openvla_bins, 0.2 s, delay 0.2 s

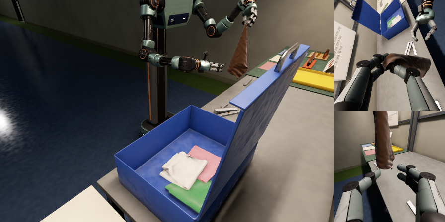R 315 -273 1187, 91 -4 40, 37 50 -79, 36, tips 0 -27 145, 12 25 146, -12 26 147. L 476 -506 1137, -20 90 -38, -47 25 85, 0, tips 0 -2 143, 12 -7 148, -12 -1 145. Base. Camera 1458, 0 -84 -54

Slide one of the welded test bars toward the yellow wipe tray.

128 128 128 128 128 128 72 128 128 128 128 128 128 128 128 128 128 128 128 122 152 117 0 128 128 128 128 128 128 128 128 128 128 128 128
